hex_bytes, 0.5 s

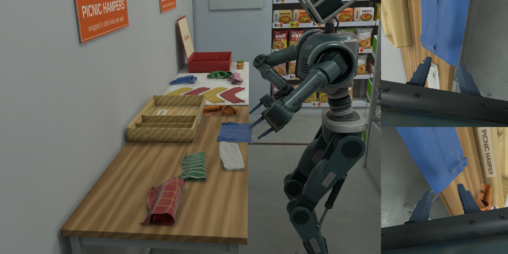R 304 660 1970, -76 64 10, -60 -76 26, 50. L 274 659 1747, -77 63 12, 59 77 -25, 50. Base. Camera 706, -1 34 94, 100 4 0

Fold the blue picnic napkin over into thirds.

7D66FA78465684060F8C08278FE7789B37CF60A8BD800800800
